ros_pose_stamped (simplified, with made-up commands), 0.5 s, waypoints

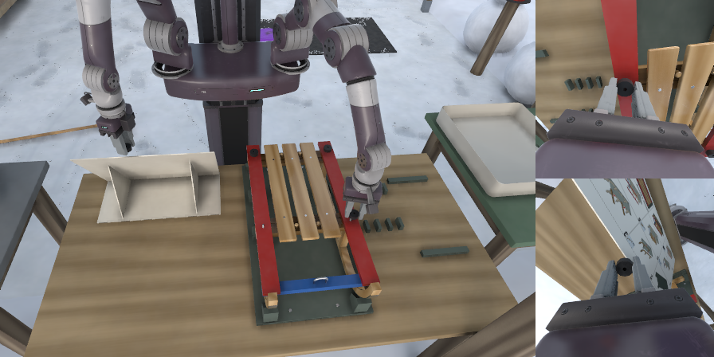R 306 -324 309, 0 -1 -100, -93 38 0, 29. L 523 318 197, 1 1 -100, -29 -96 -1, 29. Base. Camera 1081 -28 994, -66 10 -74, 12 99 3
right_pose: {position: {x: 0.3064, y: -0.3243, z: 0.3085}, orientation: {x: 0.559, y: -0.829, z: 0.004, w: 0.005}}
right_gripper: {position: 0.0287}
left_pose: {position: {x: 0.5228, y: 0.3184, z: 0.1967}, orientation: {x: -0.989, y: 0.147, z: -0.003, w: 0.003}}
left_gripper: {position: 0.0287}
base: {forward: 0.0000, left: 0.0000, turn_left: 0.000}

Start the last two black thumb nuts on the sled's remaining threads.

right_pose: {position: {x: 0.3606, y: -0.2099, z: 0.2985}, orientation: {x: 0.781, y: -0.624, z: 0.000, w: 0.003}}
right_gripper: {position: 0.0009}
left_pose: {position: {x: 0.5228, y: 0.3184, z: 0.1967}, orientation: {x: -0.989, y: 0.151, z: -0.003, w: 0.001}}
left_gripper: {position: 0.0000}
base: {forward: 0.0000, left: -0.0002, turn_left: 0.000}
